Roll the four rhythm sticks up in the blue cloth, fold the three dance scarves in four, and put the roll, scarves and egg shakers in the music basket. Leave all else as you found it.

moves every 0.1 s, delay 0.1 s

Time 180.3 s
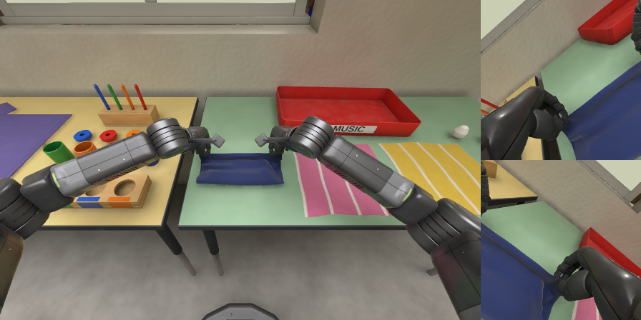C547 R528615362492599515489484598000t517545622i521557625m504555624r488551622l472553609e599593288 L473616362508599515491516402000t517454622i522441626m504446624r488448621l472447609e398580290 E500540

R501495492502500500500 L500495492
R500496492502500500500 L499496492502500500500
R500496492 L500496492502500500500
R500497493501500500500 L500497493502500500500
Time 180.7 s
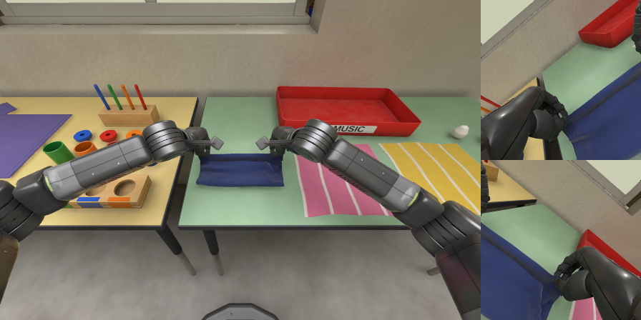C547 R528613359491598518489481598000t517545622i521557625m504555624r488551622l472553609e600593287 L473613359508598518491518402000t517454622i522441626m504446624r488448621l472447609e397580288 E500540

R500497494502500500500 L500497494
R500498495 L499497495501500500500
R501498496 L500498496
hold
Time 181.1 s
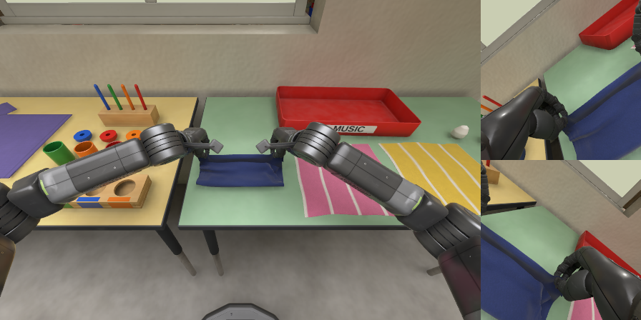C547 R528612358491598519489480597000t517545622i521557625m504555624r488551622l472553609e601593286 L473612357509598519491520402000t517454622i522441626m504446624r488448621l472447609e396580288 E500540

hold
hold
hold
hold
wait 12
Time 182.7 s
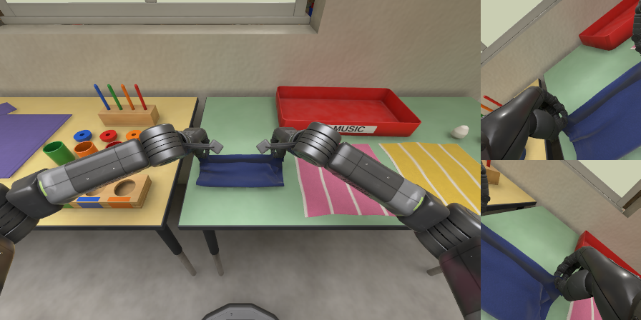C547 R529612357491598519489480597000t517545622i521557625m504555624r488551622l472553609e601593286 L473612357509598519491520402000t517454622i522441626m504446624r488448621l472447609e396580288 E500540

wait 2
R500499499 L500499498
R499498498 L500498498
R499496497 L500496497
R499495496 L501495497501500500500
R499495496500500501500 L501494496
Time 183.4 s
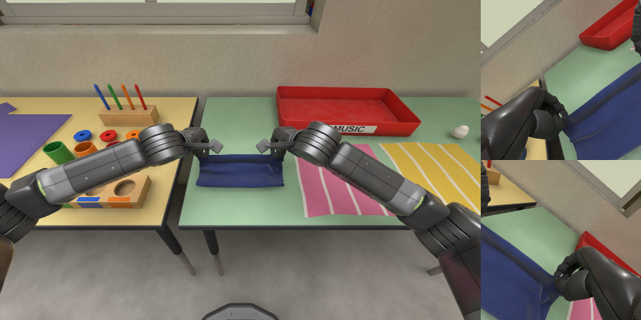C547 R528611357491598519489480597000t517545622i521557625m504555624r488551622l472553609e601593286 L473611356509598520491520403000t517454622i522441626m504446624r488448621l472447609e396580288 E500540

R499495496 L501494495e498494501
R499495495 L501495495500501500500
R499495495501500500500 L501496495
R499496495 L501496495
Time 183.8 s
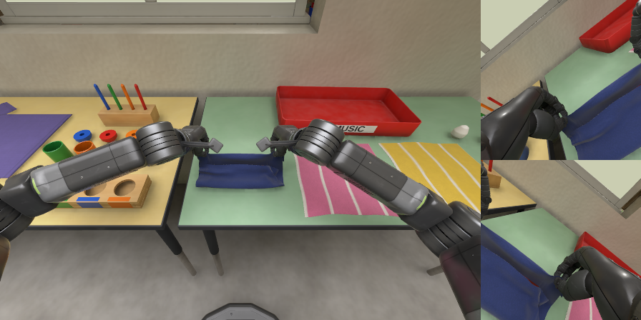C547 R528609355490598519489480597000t517545622i521557625m504555624r488551622l472553609e601592286 L473609355509598520490521403000t517454622i522441626m504446624r488448621l472447609e395578288 E500540

R500497495 L500496495
R500497494 L500496494
R500496494 L500497494
R500497495 L500498495
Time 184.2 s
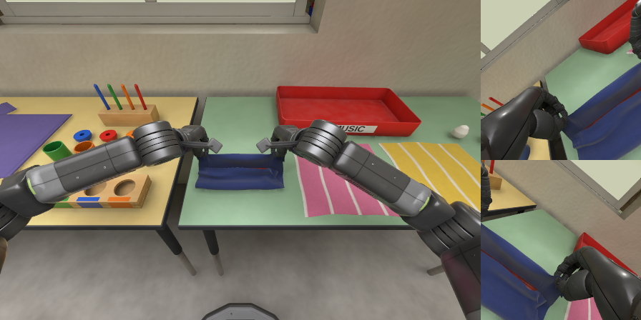C547 R528607353491598520489479597000t517545622i521557625m504555624r488551622l472553609e602592286 L473607353509598520490521403000t517454622i522441626m504446624r488448621l472447609e394577288 E500540

R500498496e503496501 L500499496
hold
hold
hold
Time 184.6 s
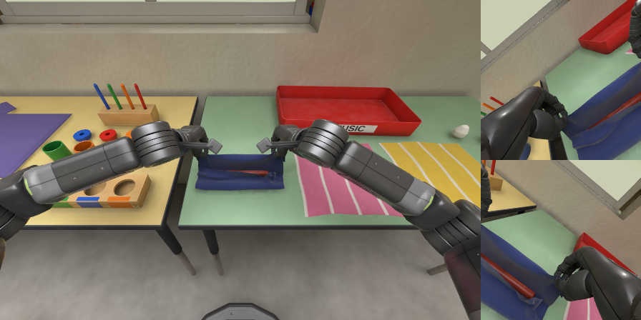C547 R528606352490598520489479597000t516545622i521557625m504555624r488551622l472553609e603591286 L473606352509598520490521403000t517454622i522441626m504446624r488448621l472447609e394577287 E500540

hold
hold
L500500499
hold
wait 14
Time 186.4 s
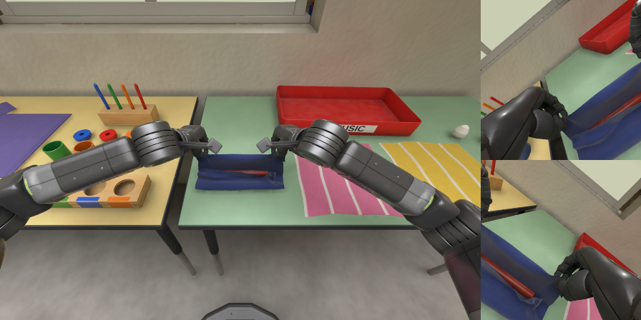C547 R528606352491598520489479597000t516545622i521557625m504555624r488551622l472553609e603591286 L473606352509598520490521403000t517454622i522441626m504446624r488448621l472447609e394577287 E500540

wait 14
R500502502 L500502502
R500504505499500500500 L500503505
R500506507 L500505507
R500506508499500500500 L500507508499499500500
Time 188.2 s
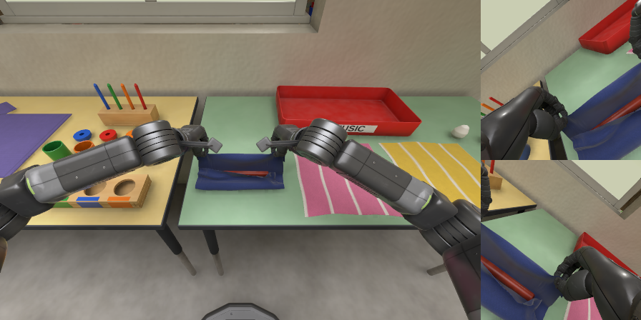C547 R528607354491598519489480597000t516545622i521557625m504555624r488551622l472553609e602591286 L473607354509598520490521403000t517454622i522441626m504446624r488448621l472447609e395578288 E500540

R500507509 L500508509
R500508510499500500500 L501508510499500500500
R500509510 L501509510499500500500
R501510510499500499500 L500509510
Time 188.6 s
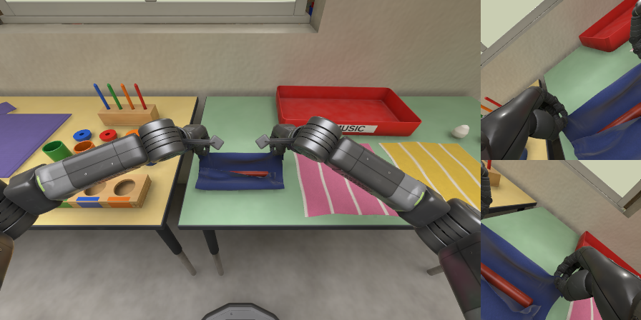C547 R528610358491598518489481598000t516545622i521557625m504555624r488551622l472553609e601591287 L473610357509598518490519402000t517454622i522441626m504446624r488448621l472447609e396578288 E500540

R501510509499500499500 L500509509499500500500
R500509509498500500500 L500509509498500500500
R500509509498500500500 L500510509
R500510509498500500500 L500510509498500500500
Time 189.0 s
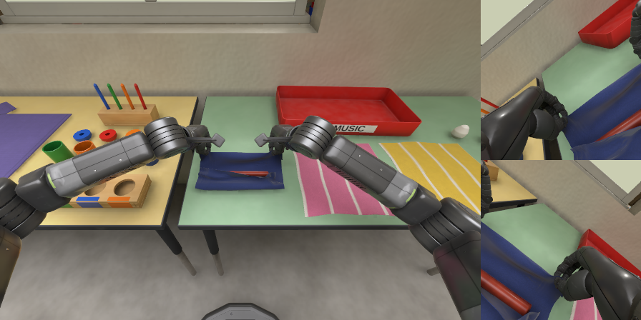C547 R528614362491599515489484598000t516545622i521557625m504555624r488551622l472553609e598592288 L473614362509598516491516402000t517454622i522441626m504446624r488448621l472447609e399580290 E500540

R500510509498500500500 L500510509498500500500
R500511508498500500500 L500510508498500501500
R500511508498500500500 L500511508498500501500
R500511508498500500500 L500511508498500500500
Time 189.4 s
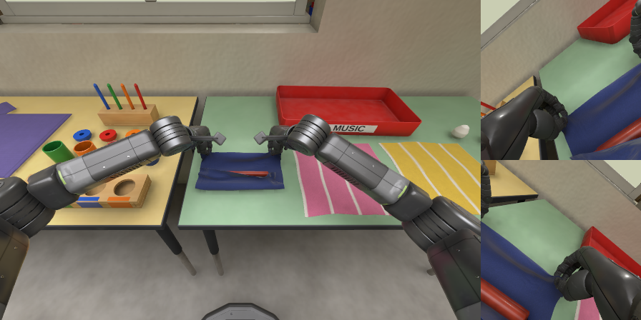C547 R528618365491599512489487599000t516545622i521557625m504555624r488551622l472553609e597593289 L473618365508599513490514401000t517454622i522441626m504447624r488448621l472447609e400581291 E500540

R500511508497500499500 L500511508497500500500e506499504
R500511507497500499500 L500511507497500500500
R499510506497500500500 L500510507497500500500
R500510506497500500500 L500510506497500500500
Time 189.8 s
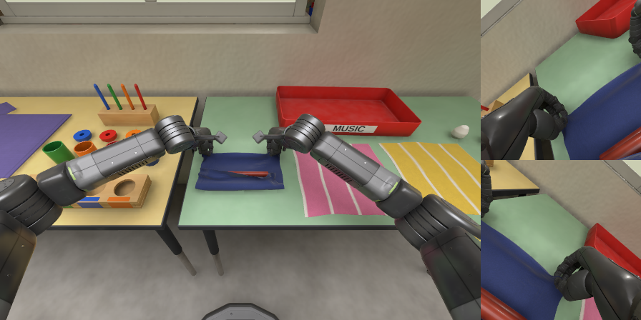C547 R528623369492599508489491599000t516545622i521557625m504555624r488551622l472553609e594593290 L473623369508599509490509401000t517454622i522441626m504446624r488448621l472447609e403581292 E500540

R500508505 L500508504498500500500
R500505503499500499500 L500505503499500501500
R500503501 L500503501
hold
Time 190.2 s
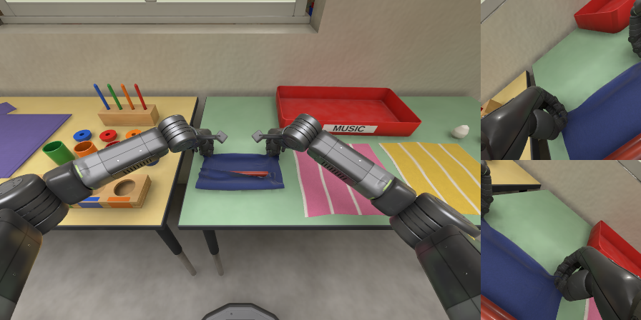C547 R528626371493600505489494599000t516545622i521557625m504555624r488551622l472553609e592593292 L473625370507600506490506401000t517453622i522441626m504446624r488448621l472447609e405582294 E500540

hold
hold
R500500499499500500500t501517492i499486495m501494498r500501500l500501500 L500500499499500500500t501483492l500499500
Rt500506497i499492497m500498499r500504500l500504500 Lt499494498i499509497m501500500r500497500l500496501
R500500499t499492502i499501500m500504501r500508500l498509500 Lt498509502i499501499m500494501r500491500l500492501
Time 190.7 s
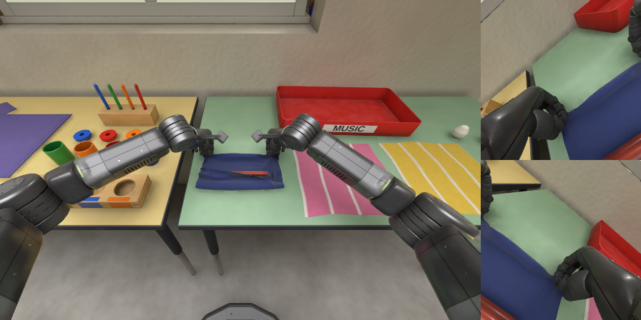C547 R528626371493600504489495599000t516545622i522557625m504555624r488551622l472553609e592593292 L473626370507600505490506401000t517454622i522441626m504446624r488448621l472447609e405582294 E500540

R500500498500501501500t499490503i499502500l501506500 Lt498511503i499500500m500495502r500493500l500493500
Rt499483503i500509500m500510501r500509500l500508500 L500500499499499499500t497519502i499494499m499489501r500491500l500492500
Ri500508500m500507500r500508500l500507500 Lt499514501i500493500m500492500r500493500l500493500
Rt500493500i500505500r500506500l500506500 L500500500t500508500m500495500
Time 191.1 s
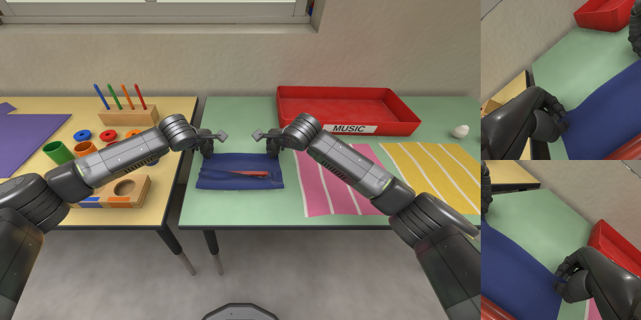C547 R528626371492600504490495599010t515535624i521560625m504560625r488560622l473561609e592593292 L473626370507600504491505401009t515464624i521441625m504440625r488440621l472438609e405582294 E500540

Rt500499500 Lt500501500
hold
hold
R500498499 L500498499
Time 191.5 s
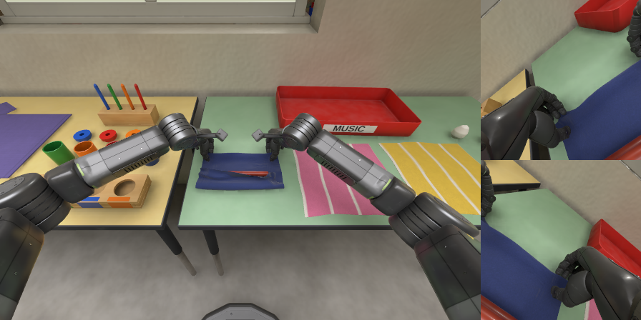C547 R528626371492600504490495599021t515529625i521565625m504565625r487565622l472567609e592593292 L473626370508600504491504400021t515471624i521435625m504435625r488435621l472433610e406582294 E500540

R500495500l500501500 L500495499t500501500m500499500r500499500l500499500
R500492500 L500492499
R499490499t500499500i500501500m500501500r500501500 L500491499i500499500
R499489499l500501500 L501490499l500499500
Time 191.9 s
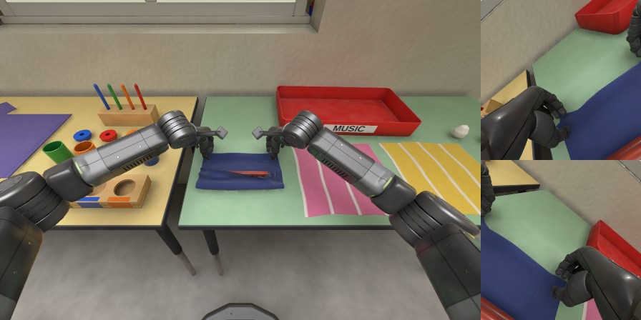C547 R528623371492600504490495599021t515529625i521565625m504565625r487566622l472568609e592592292 L473623370508600504491504400022t515472624i521435625m504434625r488434621l472432609e405581294 E500540

R499487499500499500500t500500499i500499500m500499500r500499500l500499500 L501488498500501500500r500501500l501500500
R498486496497497500500t500501500i500499500m500499500r500499500 L503486495497503500500t501495499i500502500m500501500
R496484492494495501500t500502500i500498500m500498500r500498500l500498500 L504484491494505499500t500498500i500501500m500502500r500502500l500502500
R493482484492494501500t500505499m500499500e502487506 L507482484492506498500t500496500m500501500
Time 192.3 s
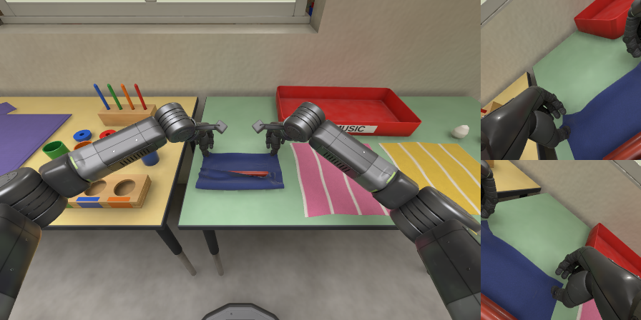C547 R527617369491600500486499599020t515529625i521564625m504564625r487565622l472567609e592590294 L474617369508600500488501401019t515469624i521436625m504435625r488435621l473433609e405578295 E500540

R491482477492494501500t500502500i500498500m500498500r500498500l500498500 L508482477492506498500t501490498i500504499m500503499r500503500l500503500
R490484472491494501500t500505499i500498500r500498500 L510484473492506499500t500501500i500501500m500501500r500502500e496489501
R490487470491494502500t501510497i500495498m500497499r500498500l500498500 L510487470492507499500t501495498i500503499m500503499r500502500
R491493470493494502500t500501500i500499500m500499500 L509493470493506499500t499504501i500499501m500501500
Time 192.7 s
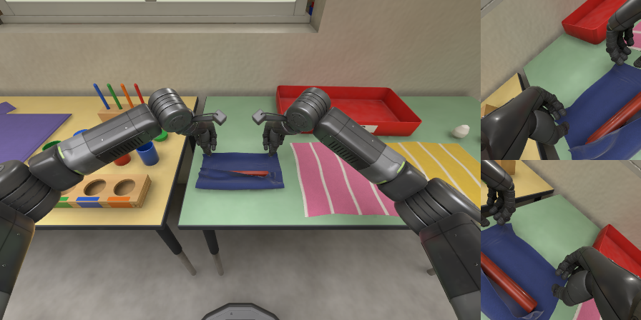C547 R523610358490599487478510597012t516535623i521561625m504562625r487563622l472565609e593586295 L478610358510599488479490403013t515466623i521438625m504437625r488438621l473436609e404574295 E500540

R492498471496495502500t500504499i500497499m500498499r500499500 L508498472495505498500t500499500i500499500m500501500l500501500
R492502472498496502500t499495502i500502501m500499501 L508502472497504498500t500492498i500503499m500501499
R493504472499497501500t500499500i500501500r500499500l500499500 L507504472499503498500t500502500i500501500m500499500r500501500
R495506473499497501500t500505499i500498500m500499500 L506506473500502499500t500497499i500502500m500501500
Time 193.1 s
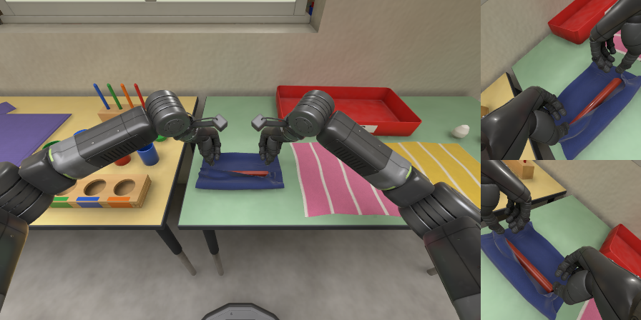C547 R520610348489598483472513595010t515536624i521560625m504561625r488562622l472564609e594587293 L481610348511598483473486405008t515462622i521439624m504439624r488438621l473436609e402574294 E500540

R495507475499497501500t500498501i500500501m501500500 L505507475499502499500t500506502i500498501m500500501
R496507479499498501500m501500500 L504507479499502499500t500501500i500499500m500499500
R497507484499499501500m500501500 L503506484500502499500t501491498i500504499m500502499
R499505491 L502505490t500501500i500499500m500500501
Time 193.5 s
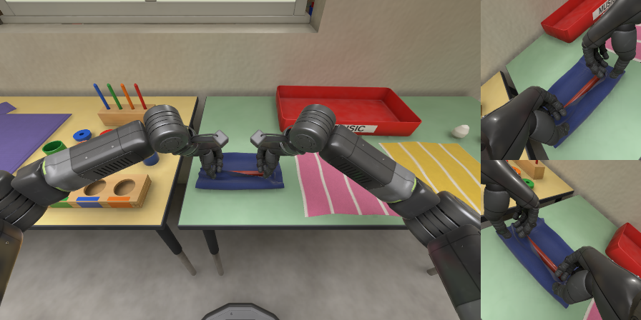C547 R518613339488598482469514594011t515534624i521561626m505561625r488561622l472563609e597590291 L483613339512598482471486405012t515465623i521438625m504438625r488439621l473436609e399577291 E500540

R500502496 Lt500494498i500503499m500502499
Lt501490496i499506498m500504499
Lt500504501i500498501m500501500
Lt500500501i500499500m500501500
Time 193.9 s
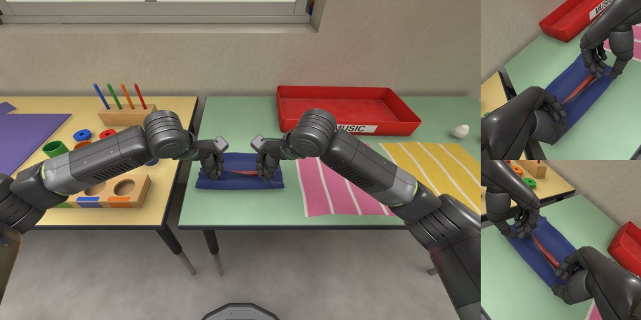C547 R518613338488597481469514594013t515533625i521561626m504561625r488561622l472563609e597591290 L483614337512598482470487406000t516456620i521443624m504442624r488439621l473436609e399578291 E500540

R499501497 L500500498t500496500i500502500m500502500
R499502494 L500501494499500500500t499507502i500499501m500498501
R499503490l500501500 L500503489r500499500
R500505487499500500500 L501506486499500500500
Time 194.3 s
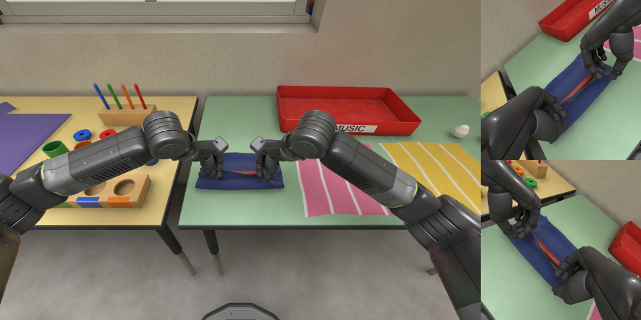C547 R518614336488597481469514594013t515533625i521561626m504561625r488561622l472563609e598592289 L483614335512597481470486406008t515463623i521440625m504440625r488439621l473436609e398578290 E500540

R499507486t500499500r500501500 L501507487498500501500e498500498
R499508488499500499500 L501508488e499500499
R499509491499500499500i500501500 L501508491498500501500t500501500i500499500m500499500l500499500e499501499
R500510494498500499500 L500510494
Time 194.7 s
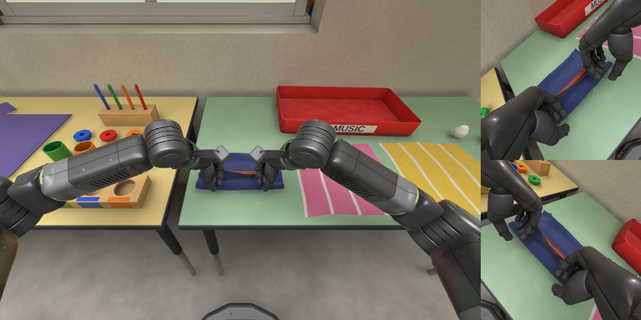C547 R517617332489597480469515594014t515532625i521561626m504561625r488562622l472564609e598593288 L484616331512597479470484406013t515467624i521439625m504439625r488438621l473436609e398578290 E500540

R500510496 L500510497499500500500
R500511499 L500512499
R500511500 L500511501
R500510502 L500509501
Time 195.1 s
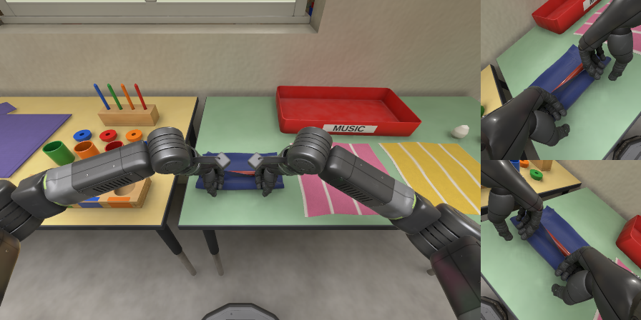C547 R517621331489597478469517593014t515532625i521562626m504561625r488562622l472564609e599595286 L484621331511597478470482406014t515468624i521438625m504438625r488438621l473436609e398581289 E500540

R500507501 L500506501
R500503500
hold
hold
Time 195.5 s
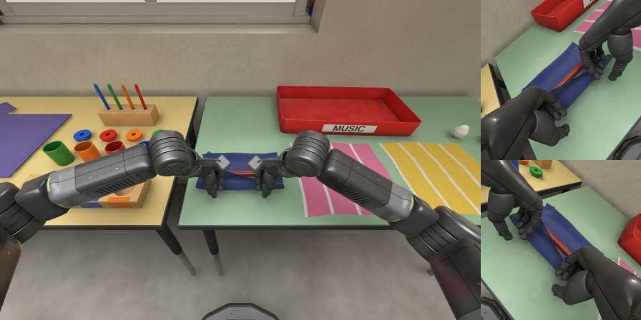C547 R517623331489597479469517593014t515532625i521562626m504561625r488562621l472564609e599596286 L484623331511597478470482406014t515468624i521438625m504438625r488438621l473436609e398582289 E500540

hold
R500499502499500500500 L501500501499500500500
R501498504 L501498503
R501497505498500500500 L501497505498499501500
R500497505498500499500 L500497505
R500497505498500499500 L500498505498500501500
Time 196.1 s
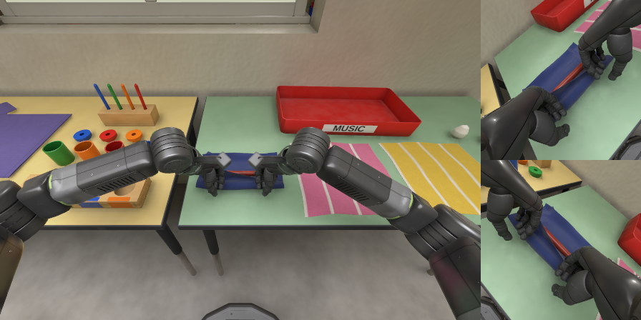C547 R518622332489597477469519593014t515532625i521562626m504561625r488562621l472564609e598595287 L484622332511597477470481406014t515468624i521438625m504438625r488438621l473436609e399581290 E500540

R499498505498499499500 L500498505
R500498505498500500500 L500498505498500501500
R500498505498500500500 L500498505498500501500
R500498505498500499500 L500498506498500501500
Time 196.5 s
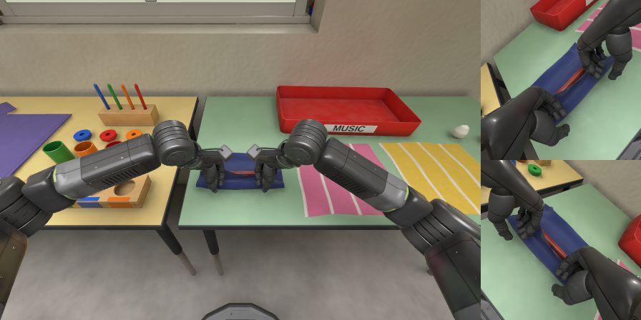C547 R517621335490596474469522592014t515532625i521562626m504561625r488562621l472564609e596594289 L484621334510596474471478407014t515468624i521438625m504438625r488438621l473436609e400580291 E500540

R500497505498500499500 L501498505498500500500
R500497505498500499500 L500497505497500500500
R500497505497500499500 L500497504497500501500
R499497504497500499500 L500496504497500501500
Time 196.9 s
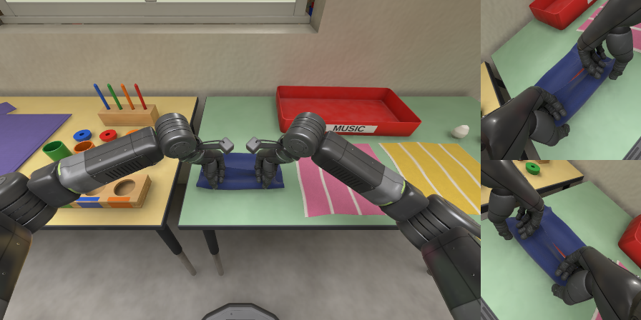C547 R518620337491595471469525592014t515532625i521562626m504561625r488562621l472564609e594593291 L484620337509595471471475408014t515468624i521438625m504438625r488438621l473436609e402579293 E500540

R500496504497500499500 L500496504497500501500
R500495504496500499500 L500496504497500501500
R500496504496500499500 L501496504496500502500
R500497504496500499500 L501496504496500502500
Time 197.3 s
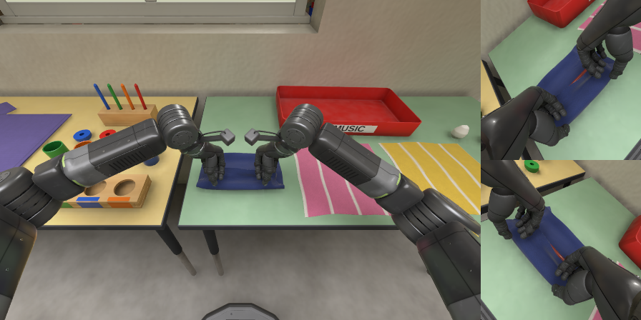C547 R517618339493594466469530590014t515532625i521562626m504561625r488562621l472564609e592591293 L484618338508594466471470409014t515468624i521438625m504438625r488438621l473436609e404578294 E500540

R500496504497500499500 L500496505496500501500
R499496505497500498500 L500497505496500501500
R499497505496500498500 L500497505497500501500
R500498505496500499500 L500498505497500501500
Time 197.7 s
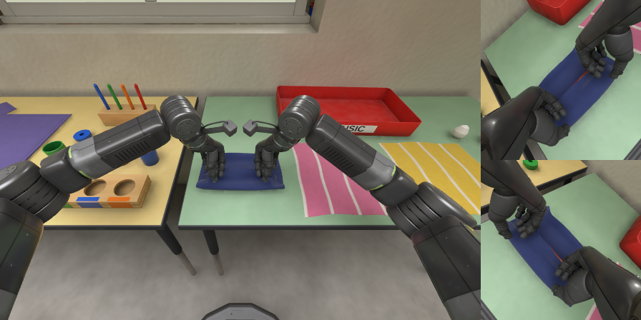C547 R517616341494592461470535589014t515532625i521562626m504561625r488562621l472564609e589589295 L484617340506592461472464411014t515468624i521438625m504438625r488438621l473436609e407576297 E500540

R500498505496500499500 L500498505496500501500
R500499505496500499500 L500498505496500502500
R500499504 L500499504
R500499502499500499500
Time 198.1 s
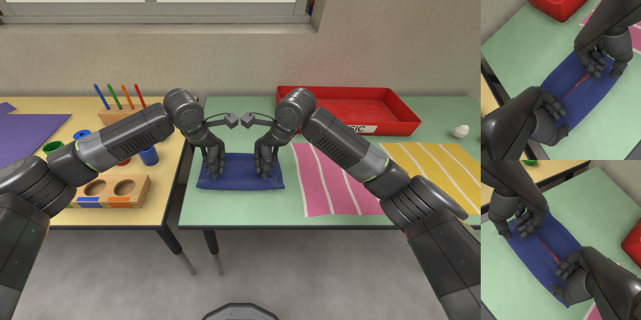C547 R517615343496590456471541586014t515532625i521562626m504561625r488562621l472564609e586587298 L484615343505590456473459413014t515468624i521438625m504438625r488438621l473436609e410575299 E500540

L500500499500500500500
L500500499
hold
hold
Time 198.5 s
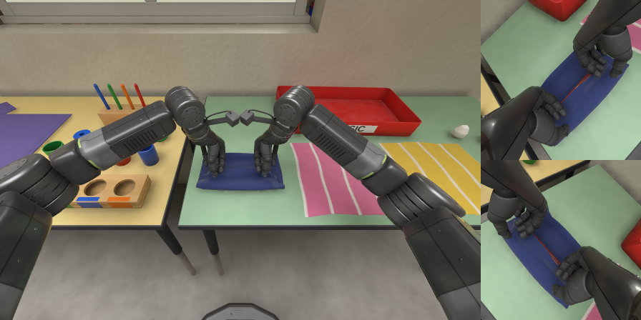C547 R517615344497589455471542586014t515532625i521562626m504561625r488562621l472564609e585586298 L484615343504589455473458413014t515468624i521438625m504438625r488438621l473436609e411575299 E500540

hold
R500502499 L500501500499500500500
R500503499498501499500 L500502500497500500500
R500504501497501499500 L500503502496500501500
R500502503496500499500 L500502504496500501500
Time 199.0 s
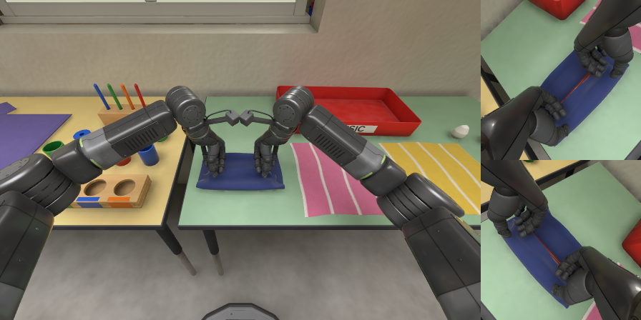C547 R517616343497588453472544585014t515532625i521562626m504561625r488562621l472564609e585586298 L484616343504588453473456415014t515468624i521438625m504438625r488438621l473436609e411575299 E500540

R500501505496500499500 L500501505496500501500
R499501506496500499500 L501501505497500501500
R499501506497500499500 L500501505497500502500
R500502505497500498500 L500502505496500502500
